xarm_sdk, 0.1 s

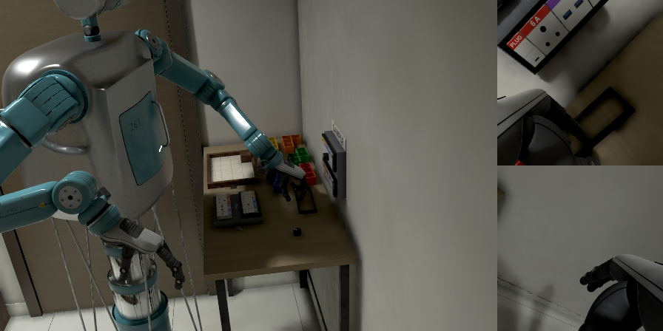R 276 -391 236, 0 0 -100, 100 0 0, 96, tips 15 -12 123, 21 106 124, 4 106 125. L 452 322 20, 0 0 -100, -97 -26 0, 13, tips 15 -27 124, 15 -67 125, 6 -43 74. Base. Camera 683 -1116 841, -23 87 -43, 97 21 -8
right.set_servo_cartesian([276.4, -390.8, 236.5, -180.0, 0.0, 90.1])
right.set_gripper_position(850)
right.move_thumb(15.0, -12.0, 123.1)
right.move_index(21.2, 105.6, 124.3)
right.move_middle(4.0, 106.3, 125.3)
left.set_servo_cartesian([451.7, 322.2, 20.1, 179.8, 0.0, -74.9])
left.set_gripper_position(113)
left.move_thumb(15.1, -27.2, 124.1)
left.move_index(15.2, -66.5, 125.2)
left.move_middle(6.4, -43.3, 74.3)
base.move(0.0, 0.0, 0.0)

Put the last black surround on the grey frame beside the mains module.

right.set_servo_cartesian([276.4, -390.7, 236.8, -180.0, 0.0, 90.1])
left.set_servo_cartesian([455.7, 323.2, 27.1, 179.9, 0.0, -74.9])
left.set_gripper_position(299)
left.move_thumb(15.1, -11.2, 124.1)
left.move_index(15.2, -82.5, 125.2)
left.move_middle(6.3, -43.7, 74.2)
